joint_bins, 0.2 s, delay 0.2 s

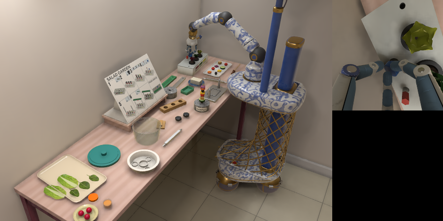R joints 7 49 -8 72 -6 46 -137, 669 -170 970, 18 -22 -96, -62 73 -29, 14, tips 0 -16 145, 13 7 144, -12 7 144. Torso joints 591. Base. Camera -566 2096 2074, 46 -70 -55, -84 -55 0

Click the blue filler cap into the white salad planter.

130 130 130 123 130 133 126 14 128 128 128 129 128 128 128 128 128 128 128 128 128
